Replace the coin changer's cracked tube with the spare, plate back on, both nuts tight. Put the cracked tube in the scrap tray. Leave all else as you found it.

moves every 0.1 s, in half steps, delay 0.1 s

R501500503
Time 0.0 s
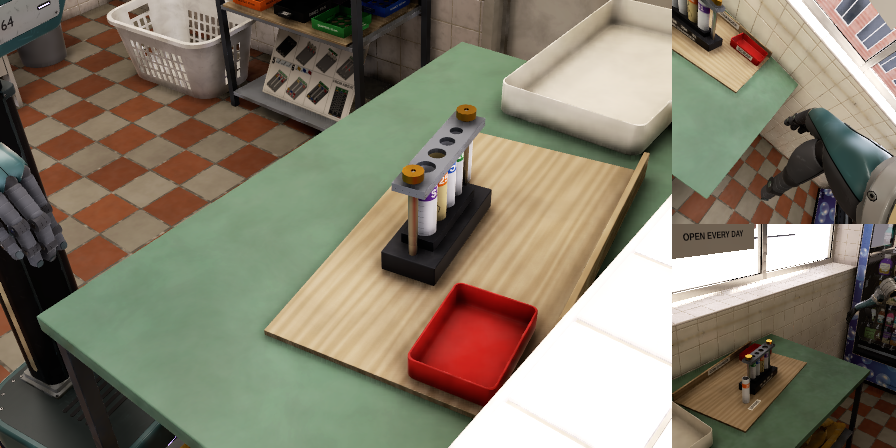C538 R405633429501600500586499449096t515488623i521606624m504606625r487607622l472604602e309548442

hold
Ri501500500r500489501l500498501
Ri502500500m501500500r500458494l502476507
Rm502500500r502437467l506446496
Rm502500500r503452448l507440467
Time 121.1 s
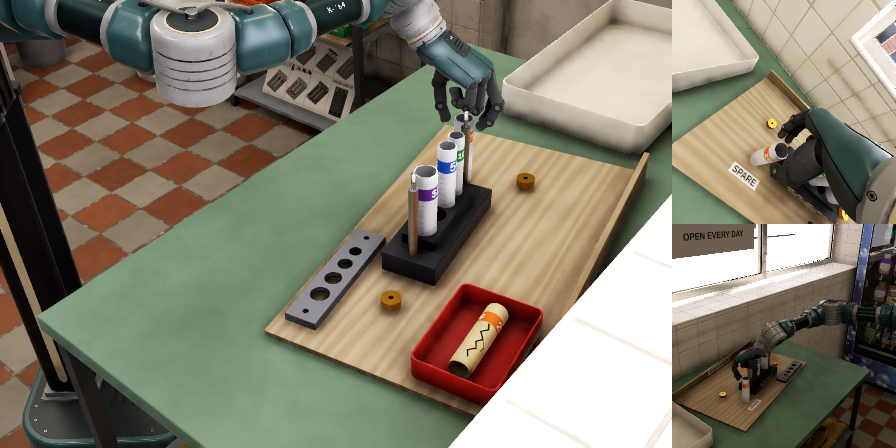C538 R539657517500600500593500464036t515521624i523573626m506572626r490541566l479539559e452605471

Rt500502500i500498500m500498500
R496502502t501506498i500497498m500497498r500500499l500500499
Rt501513496i499495498m500495497r500500497l500500497
Rt502516496i499492498m499492497
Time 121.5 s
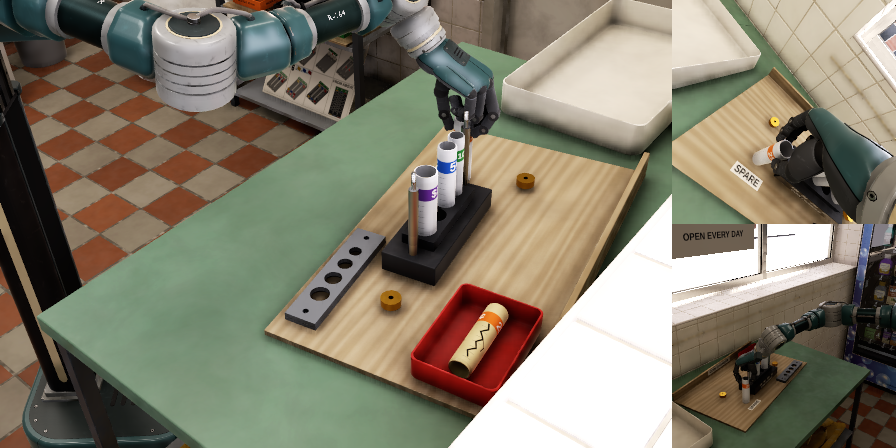C538 R539659517500600500593500464024t515527624i524566625m506566625r490541566l479539559e452606472

Rr500500497l501501497
Rt501515496i499492498r500500497
Rl501501498
R499494502r500500497l500500498
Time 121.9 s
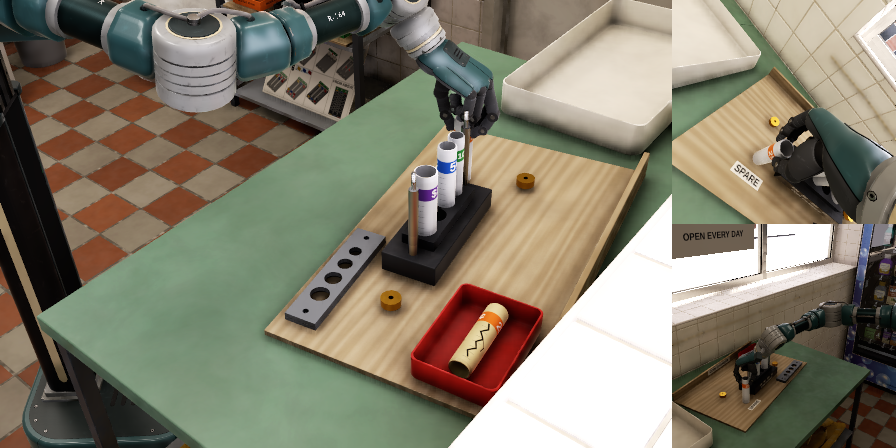C538 R539659517500600500593500464021t515529624i524565625m506565625r490541562l479540555e452606471

R499484502l500500498
R499468502r500500497l500500498
R496452502500502500500
R496434499
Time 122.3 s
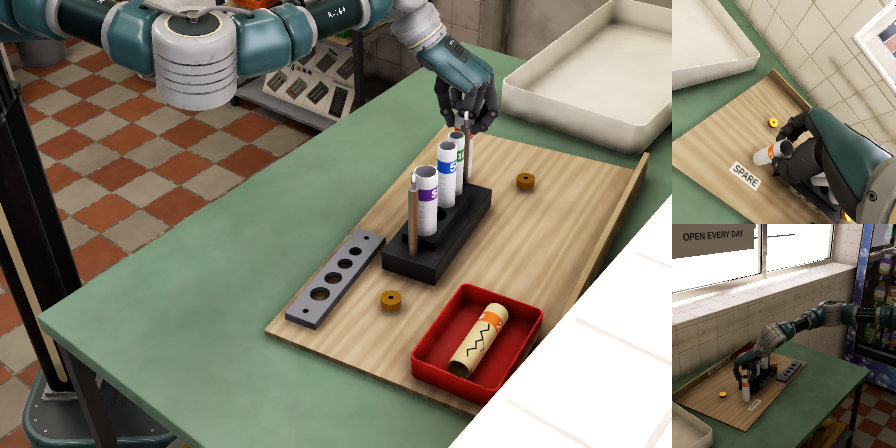C538 R539657517500600500593500464021t515529624i524565625m505565625r491541559l479540553e452605471

R495418497500504500500t500514496r499501498l500501499e502462497
R497404491500506500500e501454496
R494396487500506500500e499450494
R490394479500506500500r500502499l500501499
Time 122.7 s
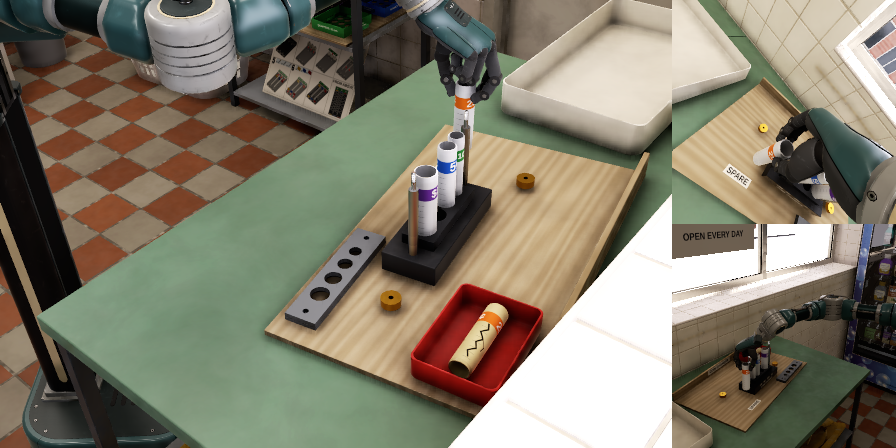C538 R539641515500600500592500462021t515529624i524565625m505565625r490541557l479541552e452598470

R486396470500506500500
R481402456500506500500
R478410442500506500500
R472426429500506500500
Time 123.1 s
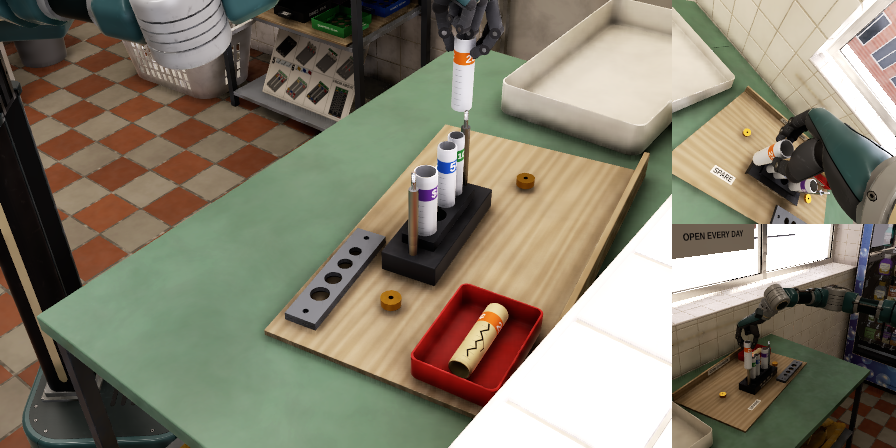C538 R537621509500600500591500458021t515529624i524565625m505565625r490543556l478542551e450589467

R468442417500506500500e461480453
R466464410499506502500e455488449
R466480410499506502500e455496452
R469504423499506502500e456506457
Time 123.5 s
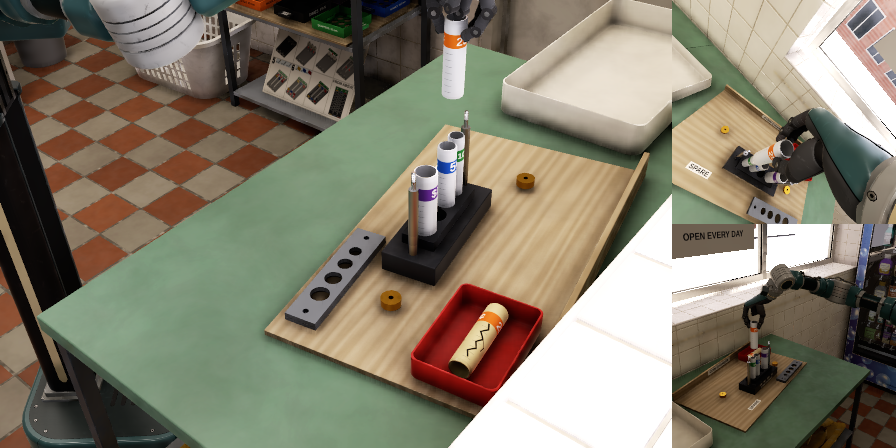C538 R530609490500600500589500454021t515529624i524565625m505565625r490543556l478542551e441585456

R476524439500504500500
R483542457498504499500
R488548475
R492544490
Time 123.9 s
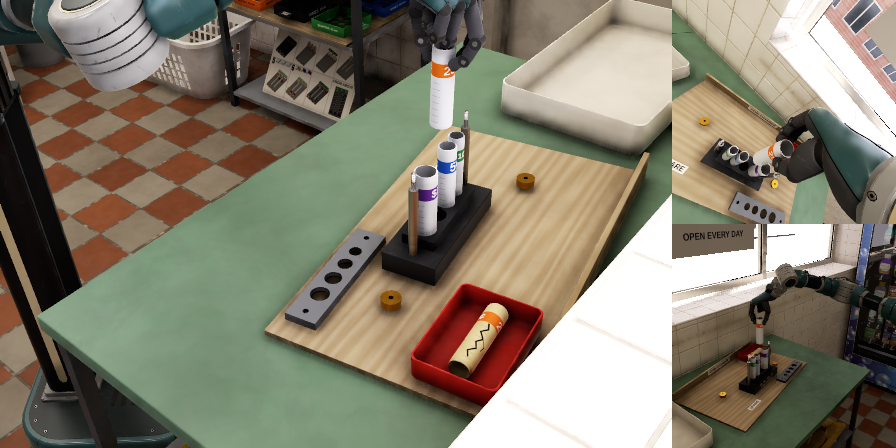C538 R526614478500600500587500451021t515529624i524565625m505565625r490543556l478542551e434588450

R495532497
R497518501
R498508503500502500500
R498500503
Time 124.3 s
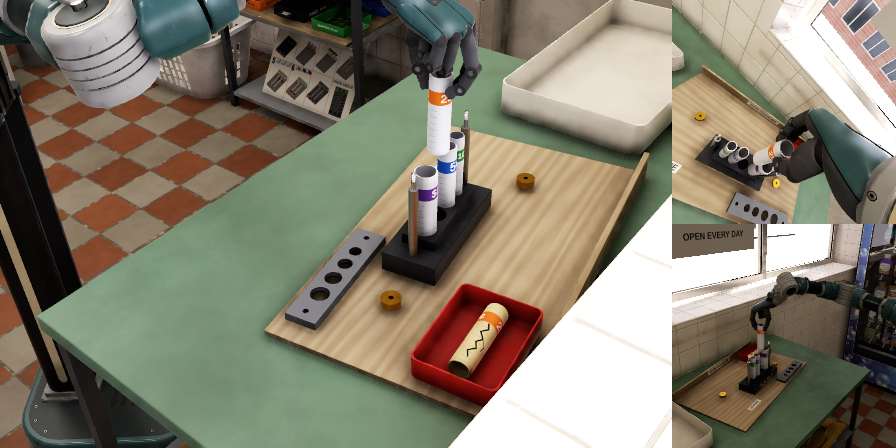C538 R526620477500600500587500451021t515529624i524565625m505565625r490543556l478542551e433590449

hold
hold
hold
R498508503
R499522504
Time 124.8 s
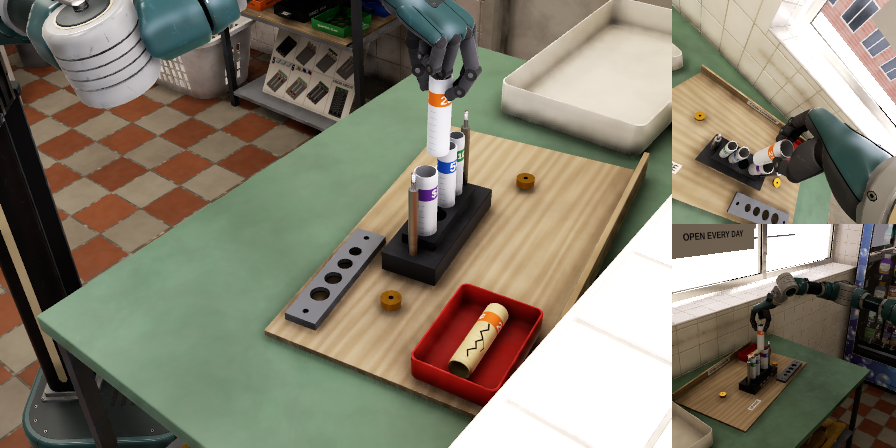C538 R526620477500600500587500450021t515529624i524565625m505565625r490543556l478542551e434590449

R499542504
R498554503
R496566502
R496568502
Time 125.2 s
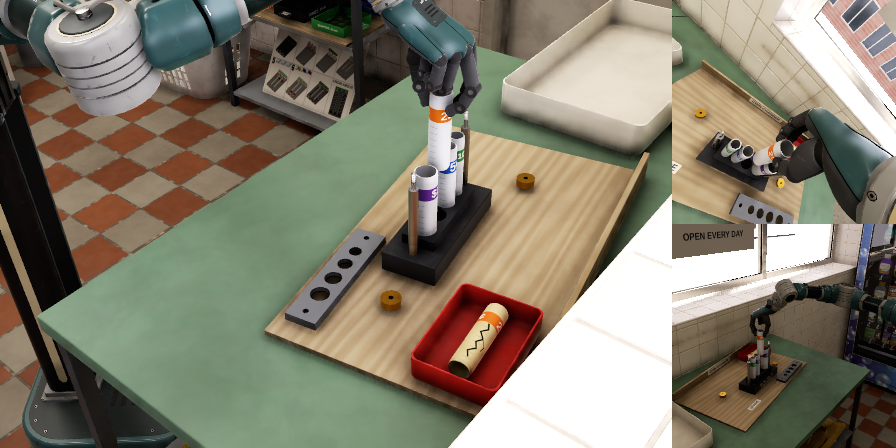C538 R526629478500600500587500450021t515529624i524565625m505565625r490543556l478542551e433594448

R496566502
R498560503
R498546503
R498530503e500504500
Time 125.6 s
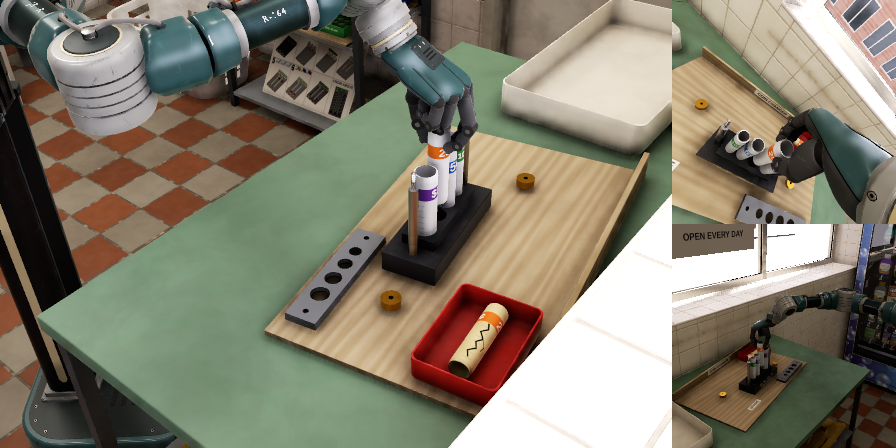C538 R526641478500600500587500450021t515529624i524565625m505565625r490543556l478542551e432598448

hold
hold
hold
hold
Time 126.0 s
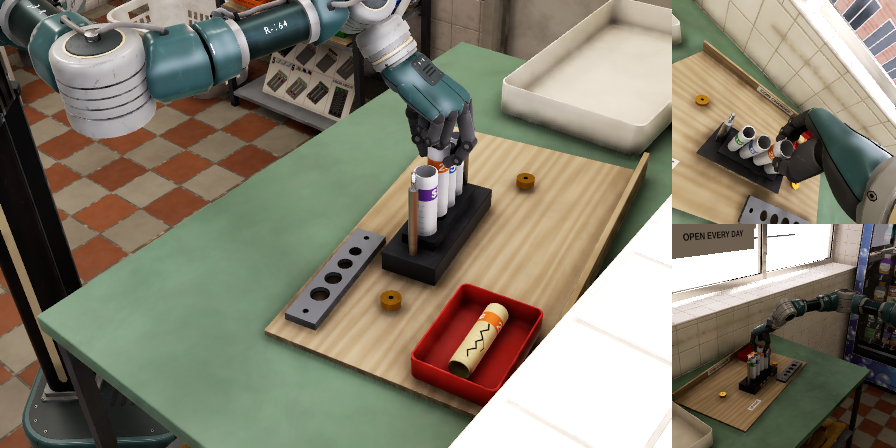C538 R526645478500600500587500450021t515529624i524565625m505565625r490543556l478542551e432599448

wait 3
R496500502
R496502502
R498506503
R499508502
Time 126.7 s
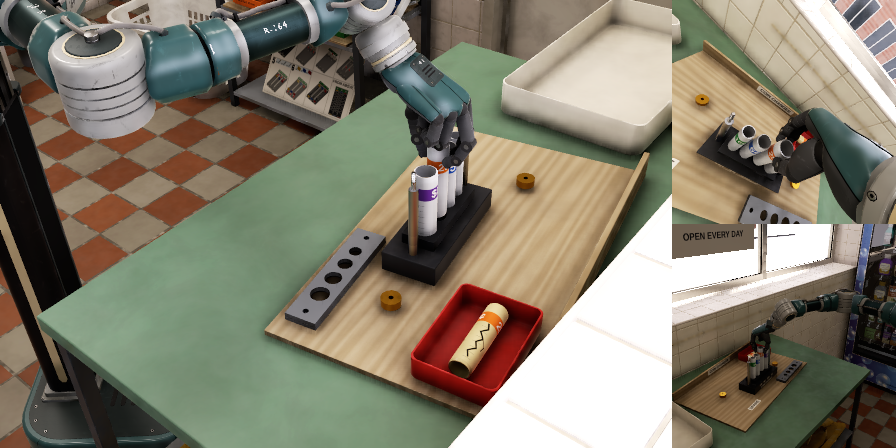C538 R526646478500600500587500450021t515529624i524565625m505565625r490543556l478542551e432599448

R499510502
R497508501
R498508503
R498508503
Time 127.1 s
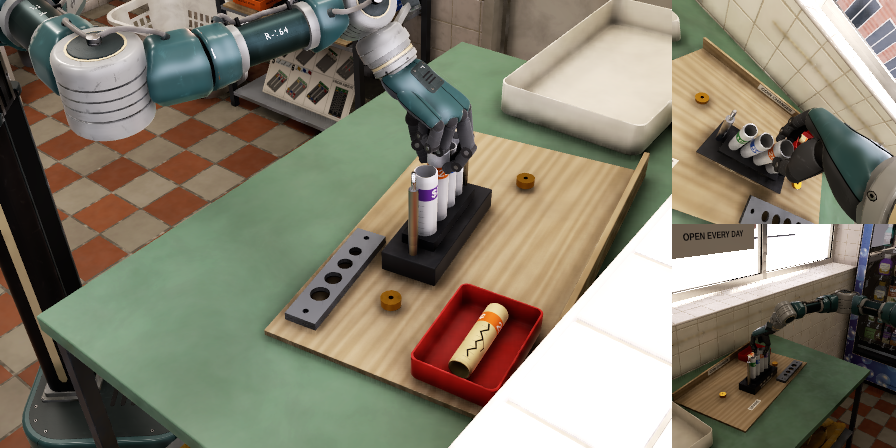C538 R526648478500600500587500450021t515529624i524565625m505565625r490543556l478542551e432600448

R498510503
R496510502
R496510502t500515496i498491497m501493498
R497510501
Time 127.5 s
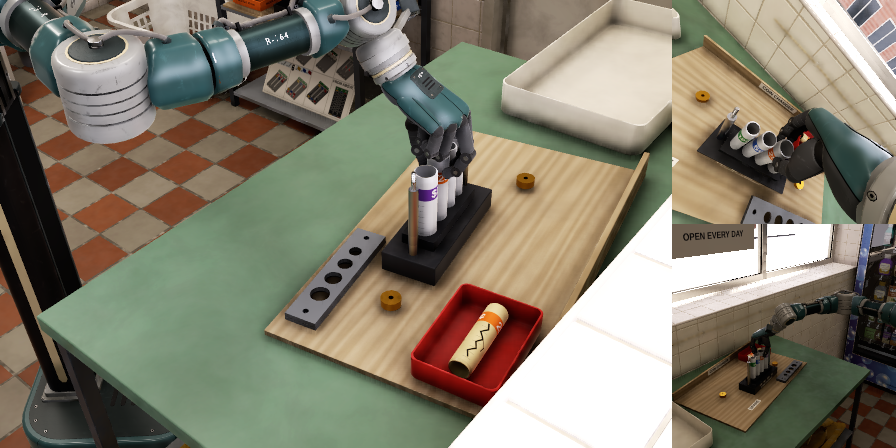C538 R526650478500600500587500450021t514529624i524565625m506565625r490543556l478542551e432601448

R499508502
R498498503
R499498502
hold
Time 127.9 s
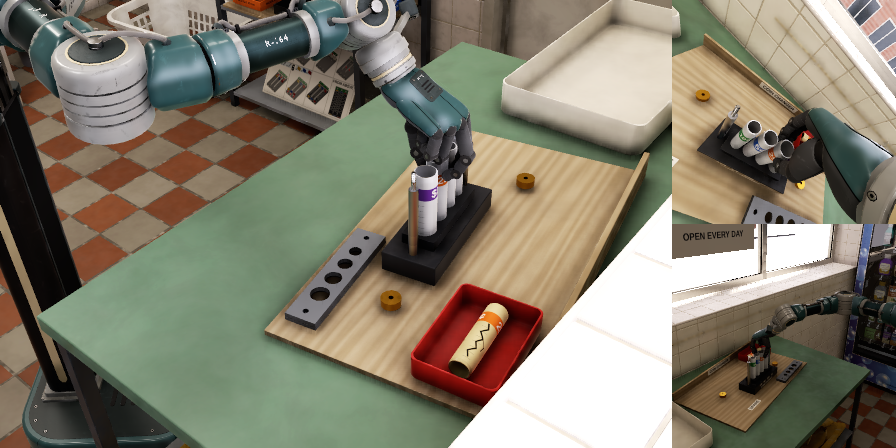C538 R526651478500600500587500450021t513528624i523564625m507565625r490543556l478542551e432601448

Rt502516495i499493498m500494498
R496498502
hold
Rt502514496
Rt501506499i500497499m500497499
Rt500499500i500501500m499500500
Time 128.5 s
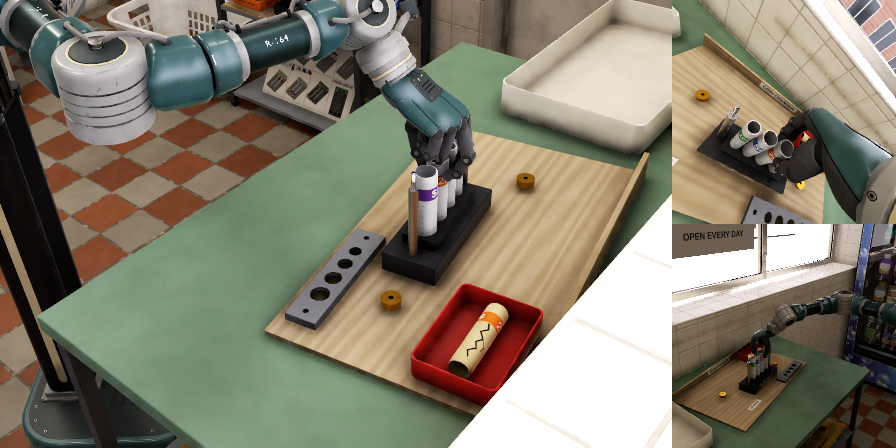C538 R526651478500600500587500450021t514529624i523565625m507566625r490543556l478542551e432601448

Rm500501500
Rt500499500i500502500m500502500
R499492502t500498500i500502500m501502500
R499482502t500499500i500501500
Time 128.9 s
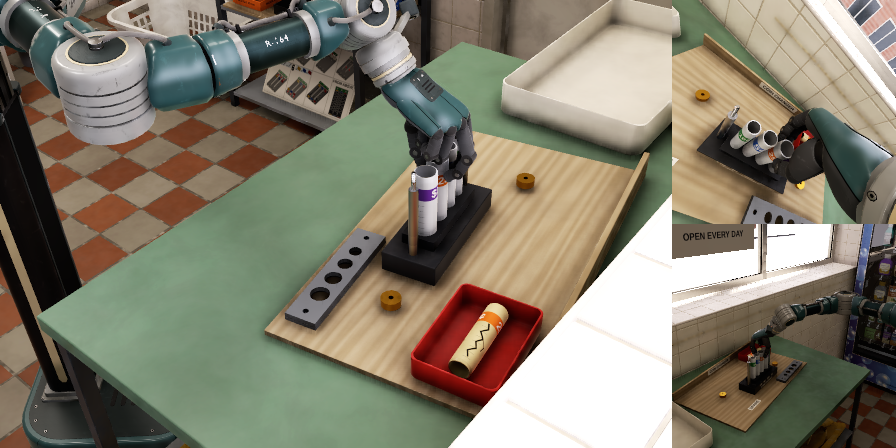C538 R526651478500600500587500450026t513527624i523567625m506568625r490543556l478542551e432601448

R498464503t500494500i500506500m500506500r500499502l500499501
R496450502t501489500i500512500m500512500r500498504l500498504
R489442498t501487500i500513500m499513500r500499503l501497504
R478440490t501490500r500499506l501499505
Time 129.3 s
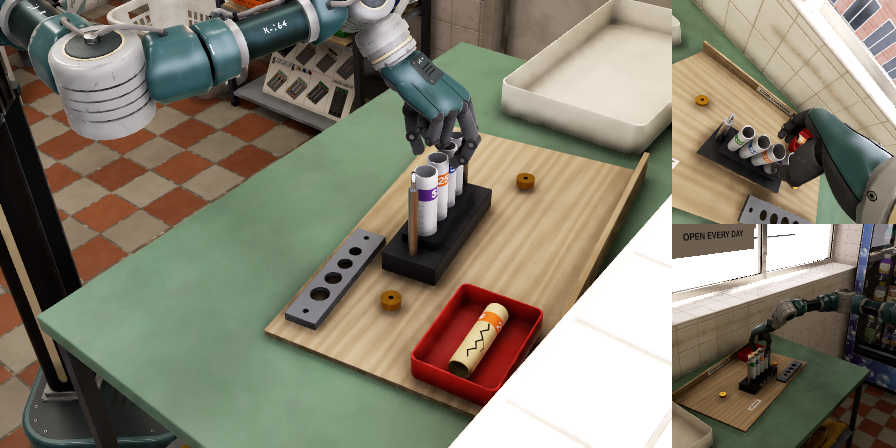C538 R525642478500600500587500450048t514516624i523579625m507579625r490541559l478540554e432598447

R455448480i500504500
R434458469m500501500r500500504l500500503
R418476461r500500502
R411488456r500500502l500500502
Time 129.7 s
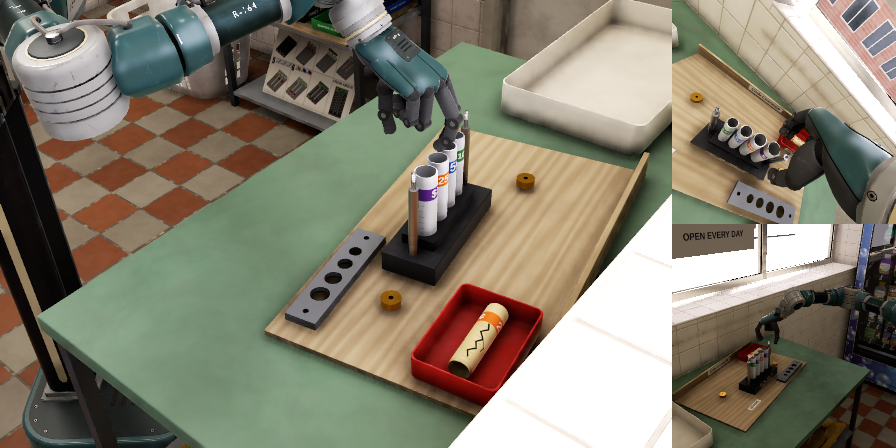C538 R516634473500600500587500450057t515511624i523582625m506583625r490541564l478539558e425596443

R415508458
R426526463
R438548471
R447568475
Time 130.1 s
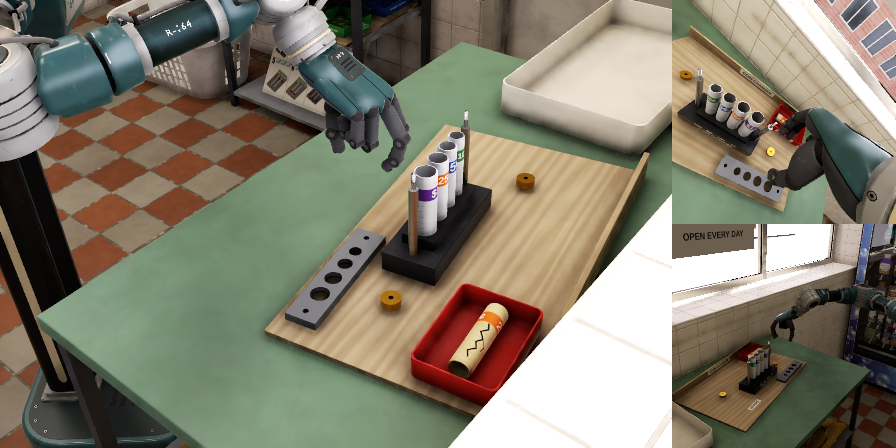C538 R500637464500600500587500450057t515511624i523582625m506583625r490541566l478539559e409596435

R457586481
R467598485
R477598492500502500500
R483594496
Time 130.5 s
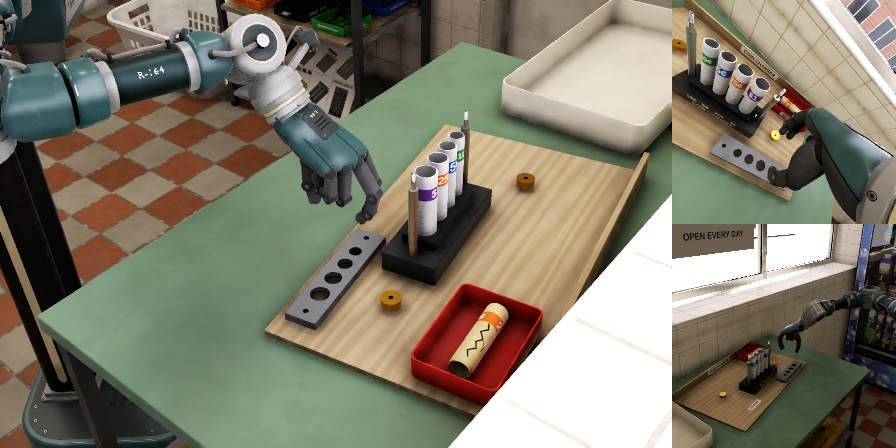C538 R493655460500600500587500450057t515511624i523582625m506583625r490541566l478539559e399598432

R491580499e504506501
R494566501
R499544502
R496530502
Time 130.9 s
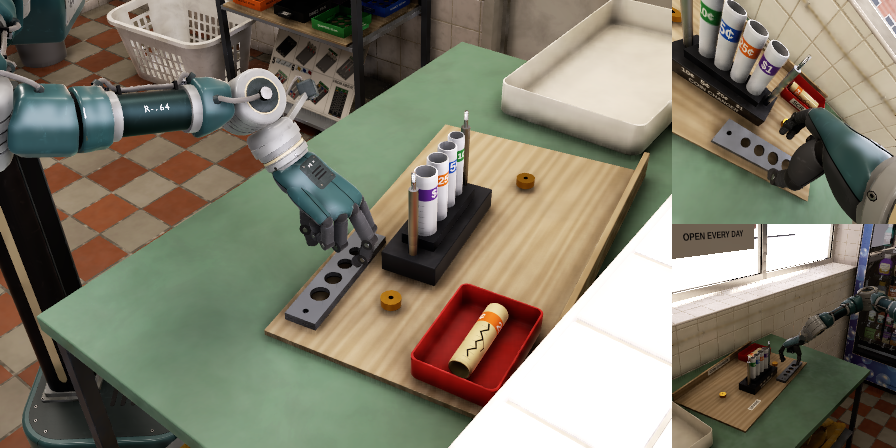C538 R491670460500600500586500449057t515511624i523582625m506583625r490541566l478539559e399600432

R497514501
hold
hold
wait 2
R498506503
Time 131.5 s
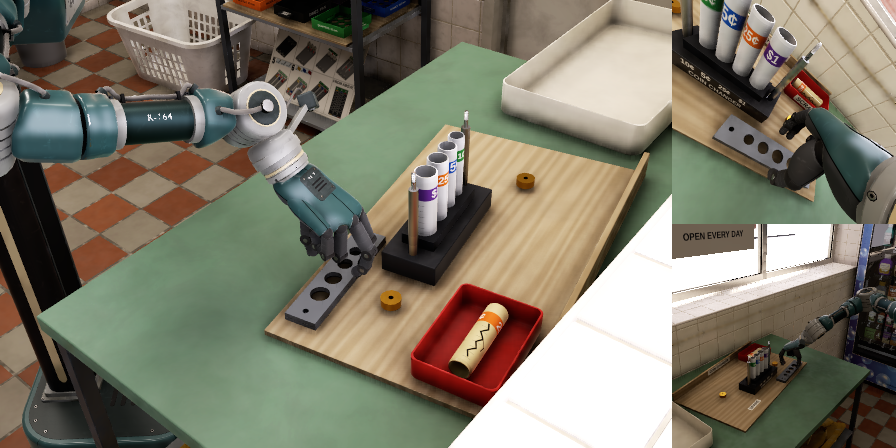C538 R491673460500600500586500449057t515511624i523582625m506583625r490541566l478539559e400601432

R498514503500498500500
R498526503
R499530502t500504500i500497500m500497500
R497526501t500509500i500491500m500491500
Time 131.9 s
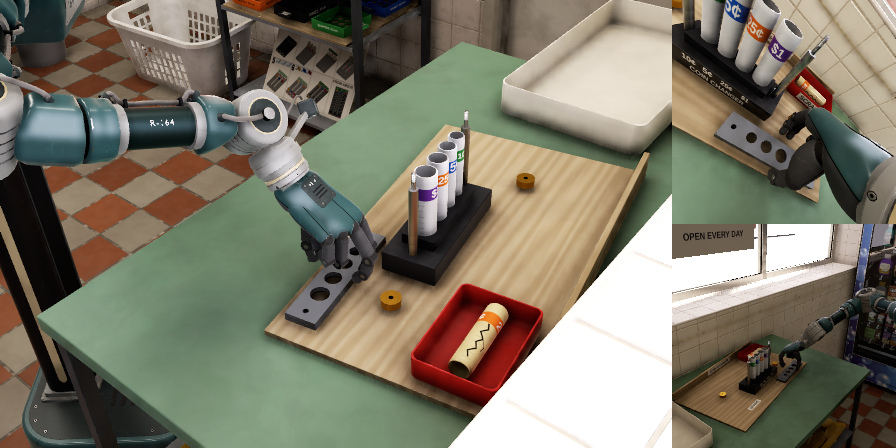C538 R491677460500600500587500450057t515511624i523582625m506583625r490541566l478539559e401602432

R497516501t500502500i500499500m500498500
R496508502t501507500i500497500m500497499r500500499
Rt501514498i500494499m500494498r500500497l501500498
Rt502522496i499489499m500489498
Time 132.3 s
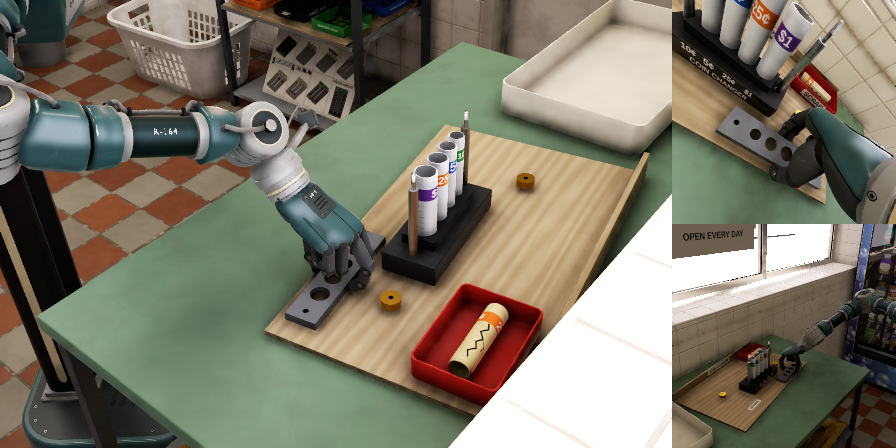C538 R491680460500600500587500450044t515518624i523577625m506577625r490541565l478539559e402603433

R499498502i499490499m500490498r500500497l501500497
Rt501520496i499489499m500489498r500500497
Ri499488498l500500498
Rt501521495i499489498r500500497l500500498
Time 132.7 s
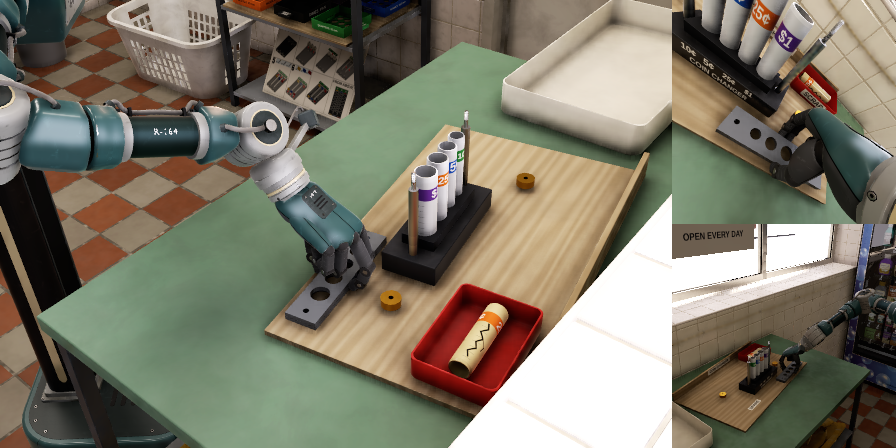C538 R491680460500600500587500450041t515520624i523575625m507576625r490541561l479539556e402603433

R499494502l500501498
R499486502
R499470502t502521495r500501498l500501498
R498452503
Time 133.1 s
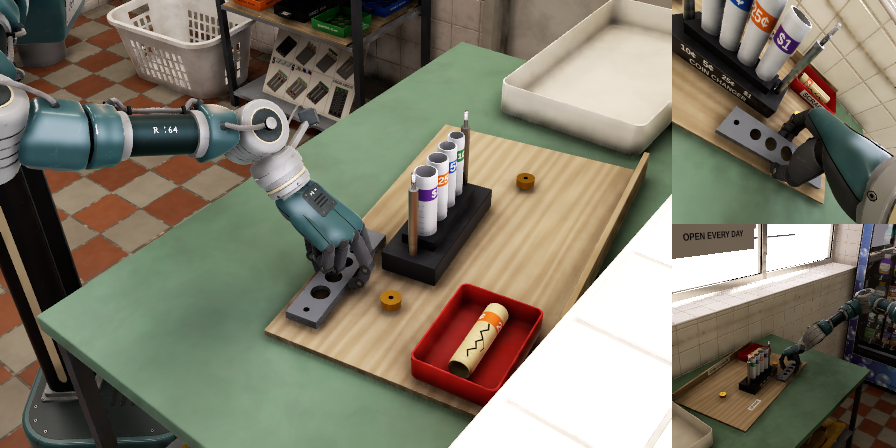C538 R491679460500600500587500450041t515520624i523575625m507576625r490541559l479540554e402603433

R499434504
R504418505m499489497r499501498l500501498
R510406507
R517398511
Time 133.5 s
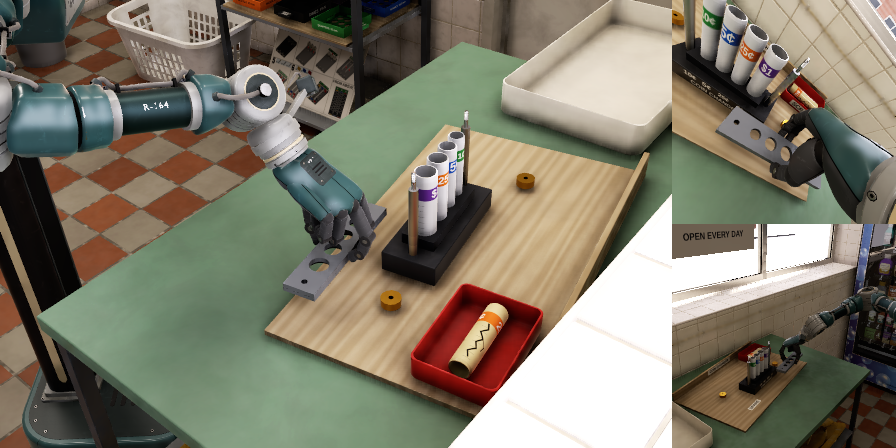C538 R492665460500600500587500450041t515520624i523575625m506575625r490542556l478541551e399600432

R524396518
R533400522
R543410529e549486513
R556426535e562486519
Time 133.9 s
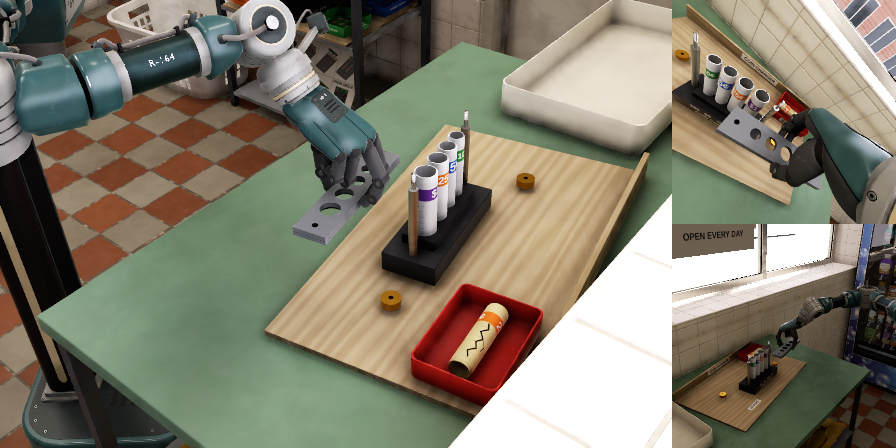C538 R499643464500600500587500450040t515520624i523575625m506575625r490542556l478542551e405597434

R566444541e573490527
R576464548e584494536
R581478551
R580486550
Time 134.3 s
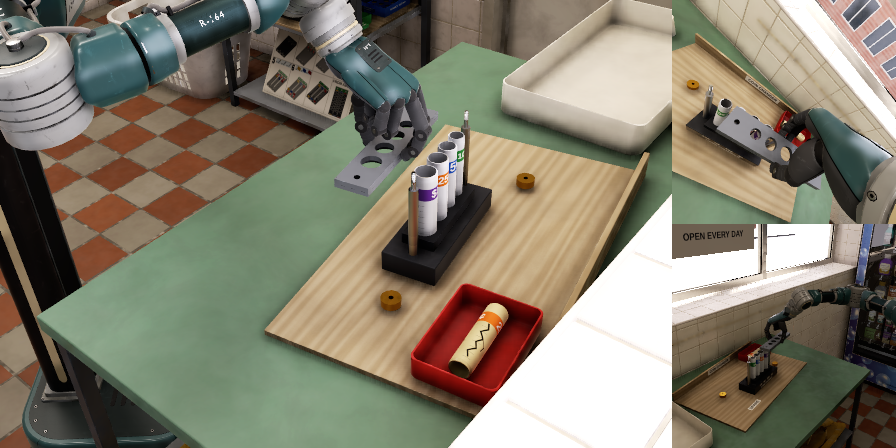C538 R514635473499600500587501450040t515520624i523575625m506575625r490542556l478542551e422595441

R568496542
R555504533
R537510524
R519512515
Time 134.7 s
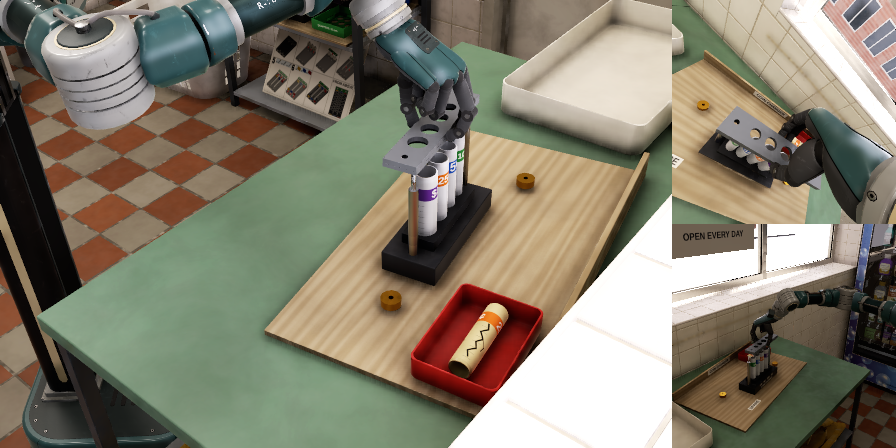C538 R525635479499600500587501450040t515520624i523575625m506575625r490542556l478542551e432596447

R507510507
R501506503
hold
hold
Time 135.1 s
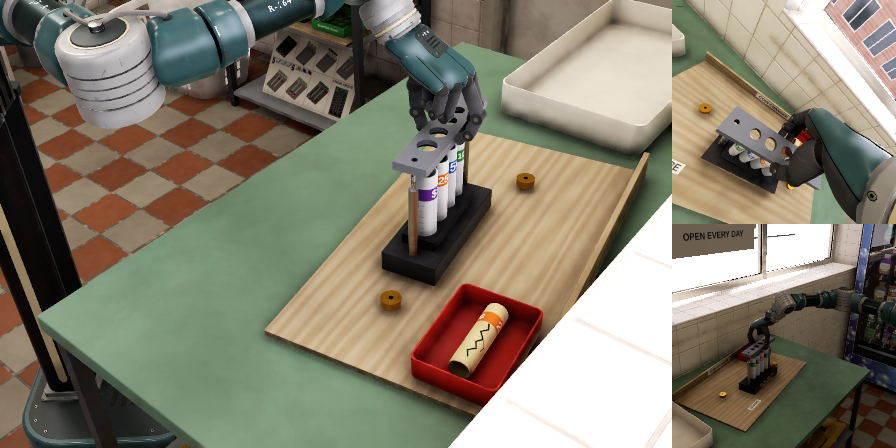C538 R527637480500600500587500450040t515520624i523575625m506575625r490542556l478542551e434597449

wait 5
R497500501
R497504501
R496508502
R496510502
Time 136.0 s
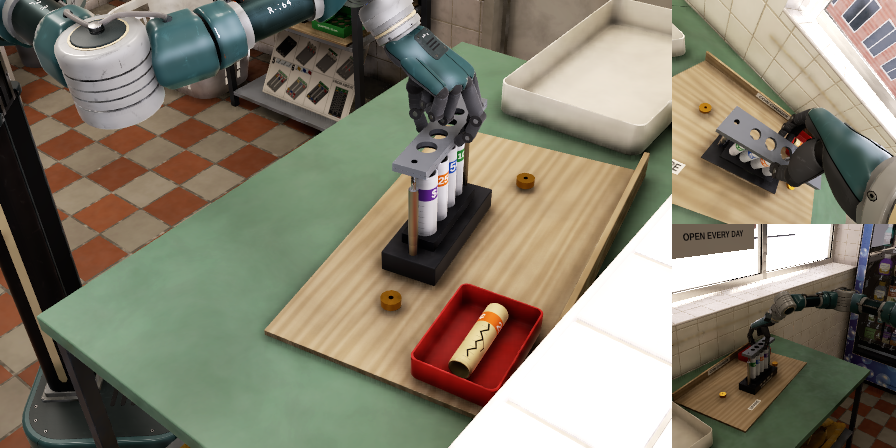C538 R527638480500600500587500450040t515520624i523575625m506575625r490542556l478542551e434597449

R496508502
R497508501
R499508502
R499508502
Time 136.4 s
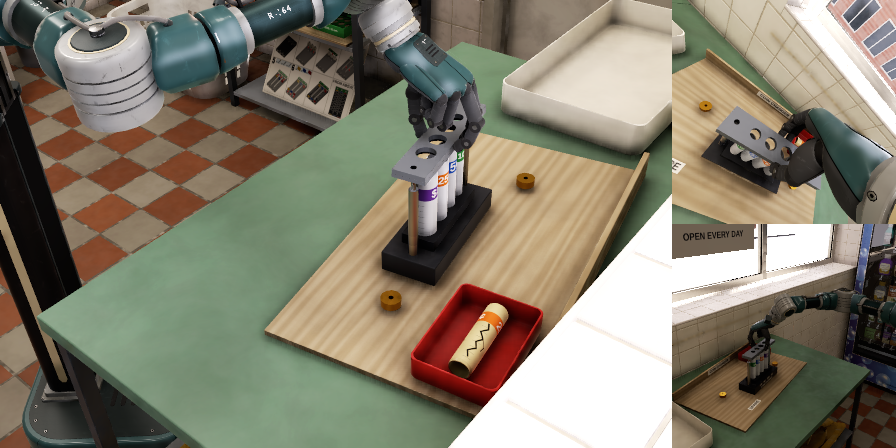C538 R527640480500600500587500450040t515520624i523575625m506575625r490542556l478542551e434598449

R498508503
R498508503
R496508502
R497508501
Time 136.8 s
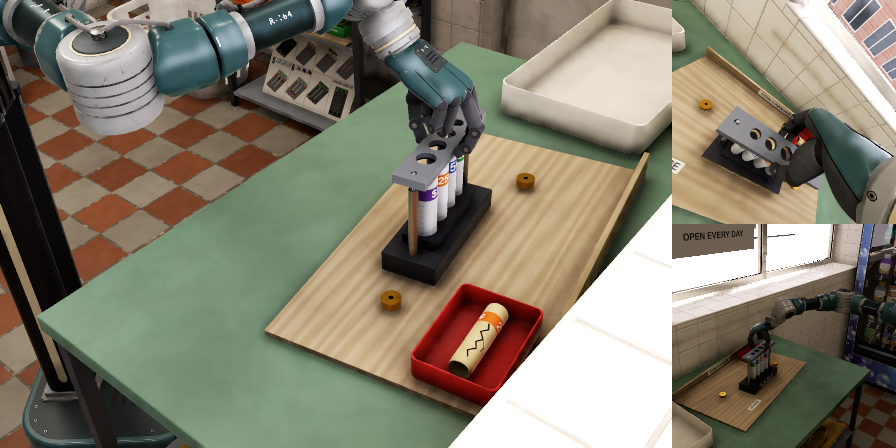C538 R527643480500600500587500450040t515520624i523575625m506575625r490542556l478542551e434599449

R497510501
R499510502
R498508503
R498504503
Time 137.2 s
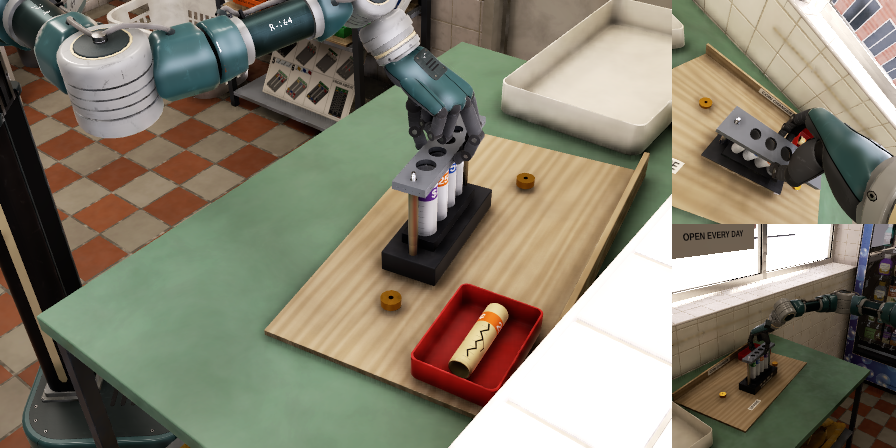C538 R527645480500600500587500450040t515520624i523575625m506575625r490542556l478542551e434600449

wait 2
Rt501516497i500492499m500492498r500501500
Rt500505499i500497499m500497499
Rt500499500i500501500m500501500r500499500
Rt500499500i500501500m500501500r500499500
R496490502t500499500i500502500m500502500
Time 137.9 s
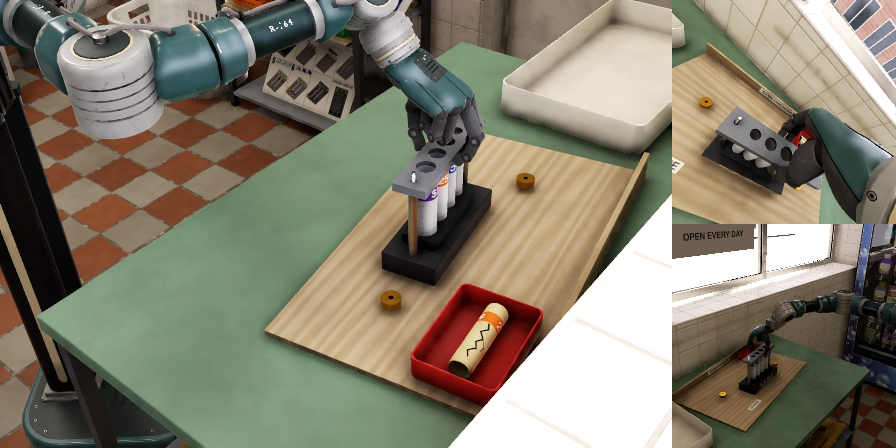C538 R527645480500600500587500450044t515518624i524576625m506576625r490542556l478542551e434600449

R498478503t500498500i500503500m500502500
R499462504t500494500i500505500m500505500r500500501l500499501e502484501
R503450507500498500500t500494500i500505500m500505500r500499504l500499503e508478505
R513444513i500503500r500499507l501497504e517474511
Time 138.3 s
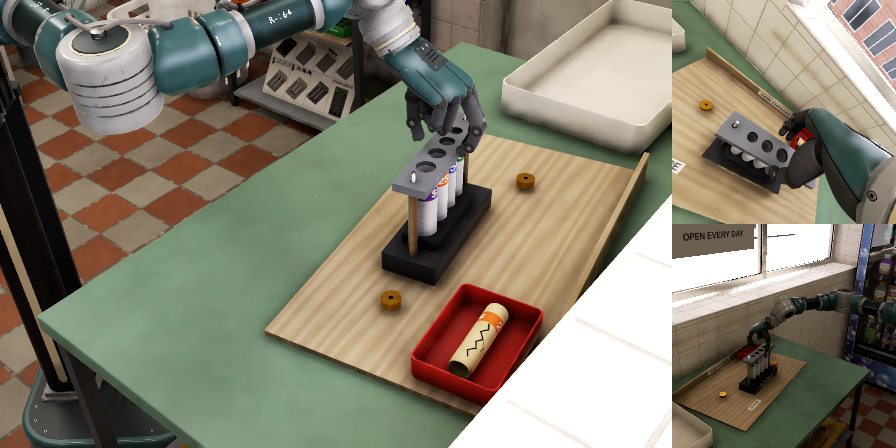C538 R527639480500600500587500451054t515513624i524582625m506581625r490541557l478541552e434597449

R523448523500496500500r500499506l501499505e527482520
R539460535500496500500r500499503e541490536
R553480547500496500500r500500502l500500502e549496549
R565506557498494499500r500500502l500500502e559502560
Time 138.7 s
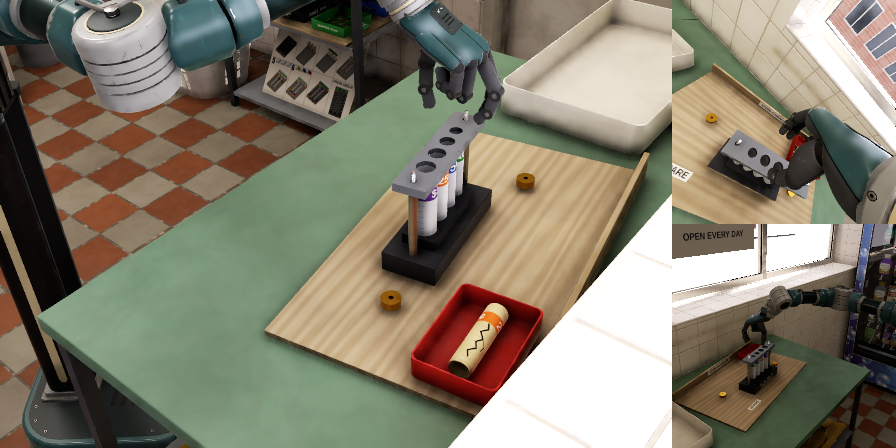C538 R533631485500600500588500452057t515511624i524583625m506583625r490540563l479540557e439594453

R571524563498494499500t500503500i500497500m500497500r500500503l500499503e559506570
R571538563500494500500t500505500i500495500m500495500e558510576
R570544561501494498500t500505500i500495500m500495500
R564558556499492497500t500505500i500495500m500495500
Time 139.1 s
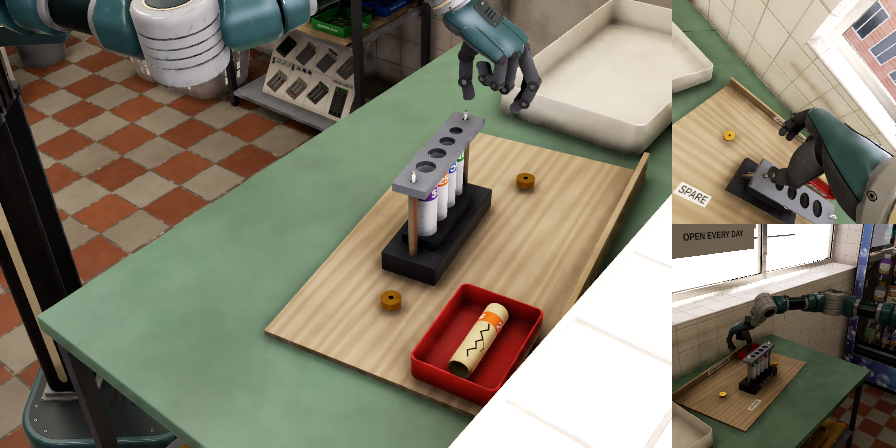C538 R548637497499600500590501456050t515514624i524579625m506579625r490540566l478539560e450595467

R557570552499492497500t500504500i500495500m500495500
R548584543498494499500t500504500
R537590534498494499500r500500499
R525590524499494497500t501510498i500495499m500495498r500501498l501501498
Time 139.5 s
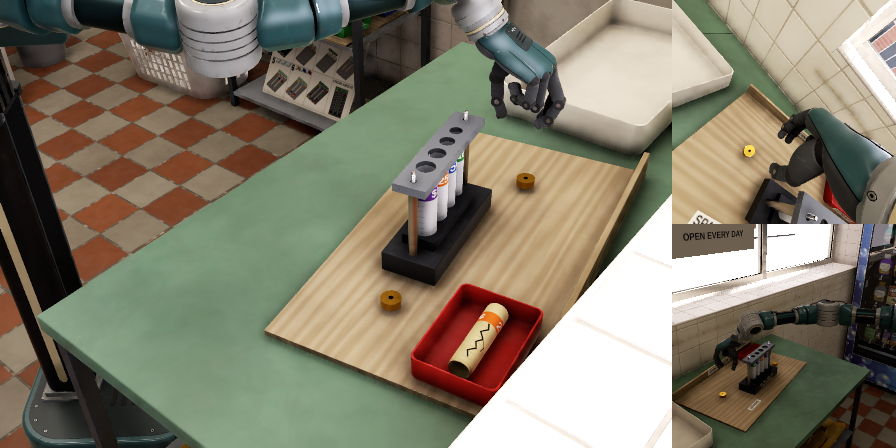C538 R560654507499600500592501461039t515520624i524573625m506574625r490540566l478539560e459603486

R516584515501494498500t500501500i500499500m500499500r500501500l501501500
R506572509i500501500m500501500r500500501
R500558507l500500501
R498538503
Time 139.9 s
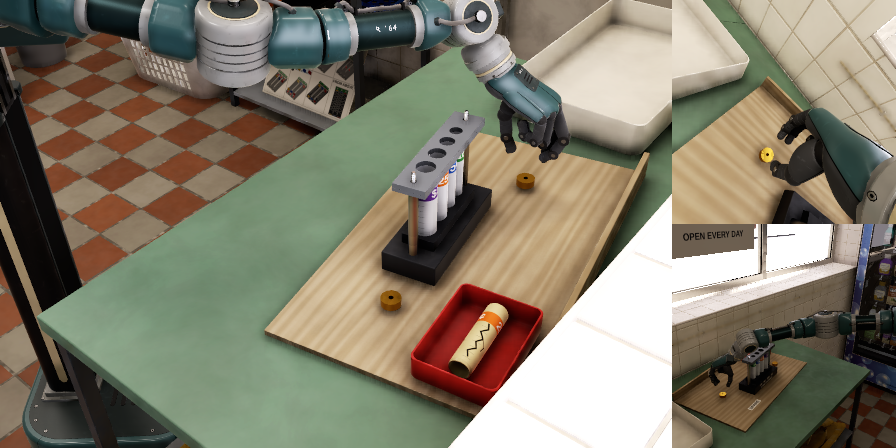C538 R563669510500600500593501464036t515521624i524573625m506573625r490540566l479539559e460611493

R497524501
R497510501
R496504502500498500500
hold
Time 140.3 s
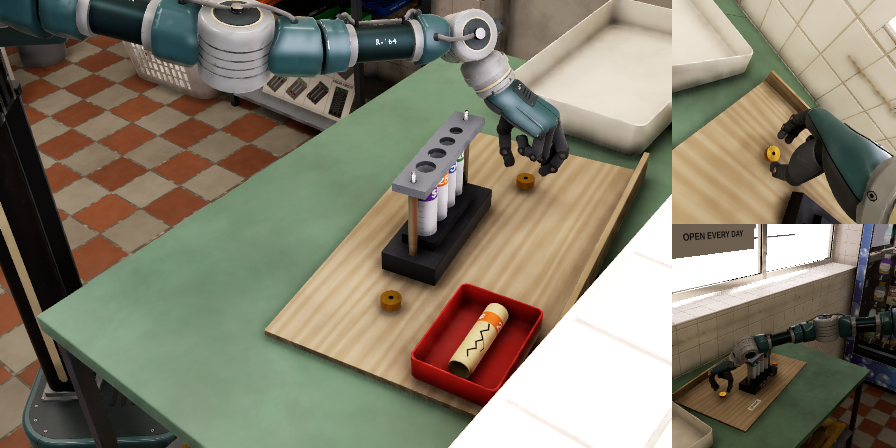C538 R563672509500600500593500464037t515521624i524573625m506573625r490540566l479539560e460612494

hold
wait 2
R497504501e501496517
R497514501
R496524502
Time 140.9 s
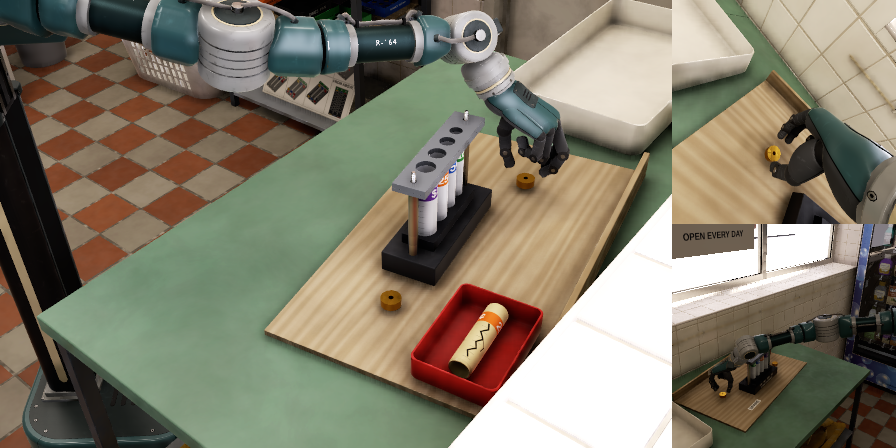C538 R564673509500600500593500464037t515521624i524573625m506573625r490540566l479539560e460612496

R494532501t500503500i500498500m500498500
R496526499t500505500i500493500m500492500
R496518499t500505500i500491500m500491500
R496506502t500504500i500496500m500496500
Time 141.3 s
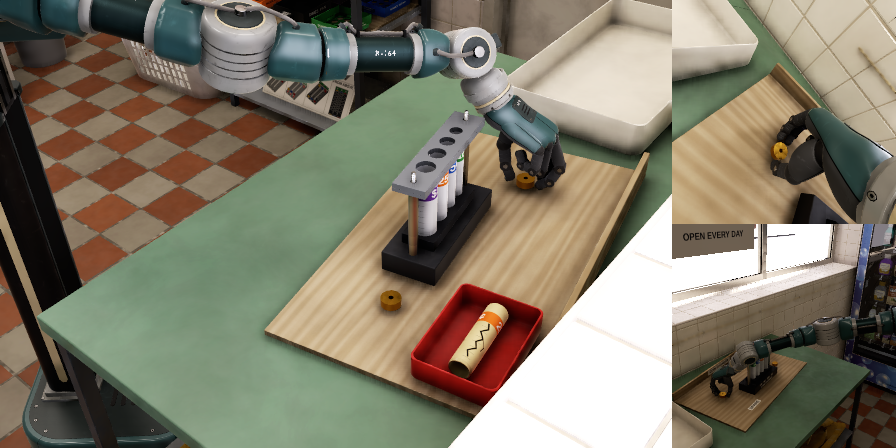C538 R563679509499600500593501464029t515524624i524568625m506568625r490540566l479539560e460614497

Rt500504500i500497500m500497500
Rt500501500i500498500
Rt500505498m500498499r500500499l500500499
Rt501511497i499495499m500495498r500500497l500500497
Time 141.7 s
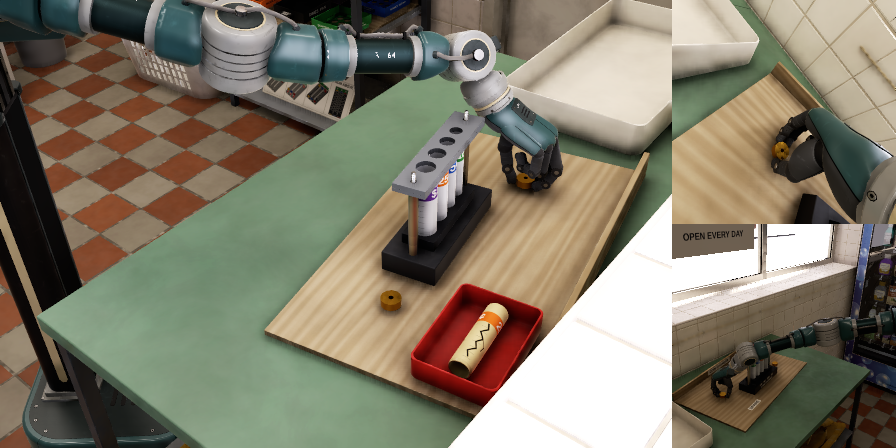C538 R563679509500600500593500464023t515527624i524565625m506564625r490540566l479539559e460615498

Rt502516495i499493497m500493497l501500497
Rt501515496r500500497
Rt501515496i499492498m500492497r500500497l501501498
Rr500500497l500500498
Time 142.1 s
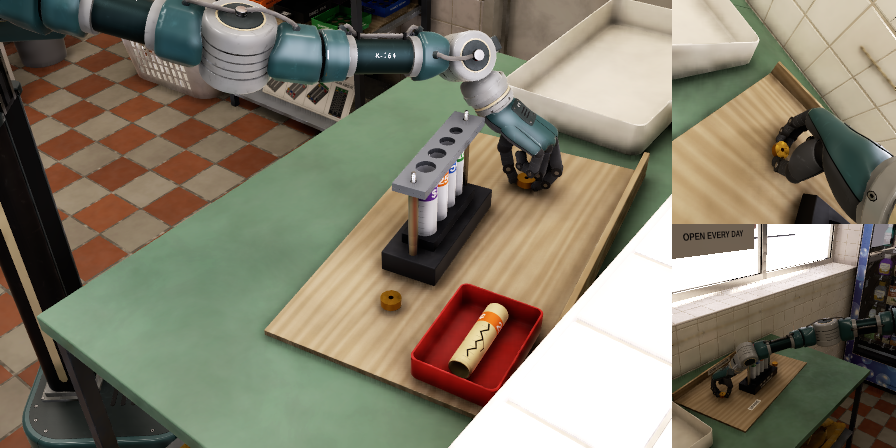C538 R563680509500600500593500464020t515529624i524564625m506564625r490540563l479539556e460615498

R494496501r500500497l500500498
Rr500500497l500500498
hold
Rr500501498l500501498
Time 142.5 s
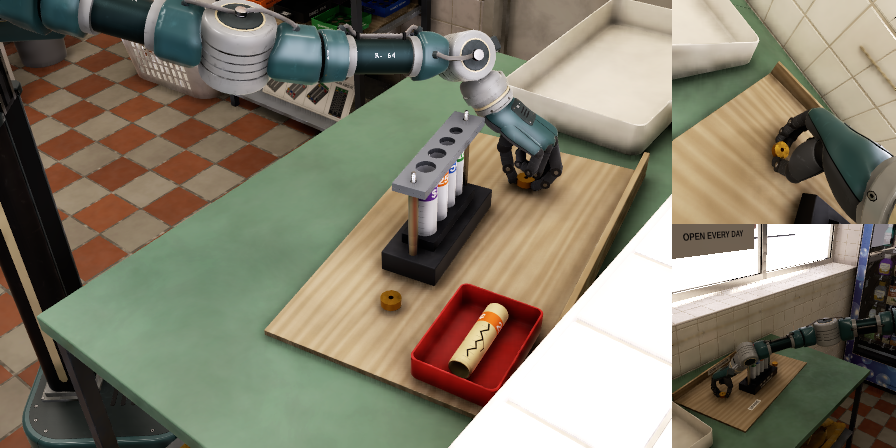C538 R563679509500600500593500464020t515529624i524564625m507564625r490541558l479540552e460615498

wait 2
R495486504r499501499l500501499
R496474502498498499500
R494456501498492499500
R494444501500486500500r500501499
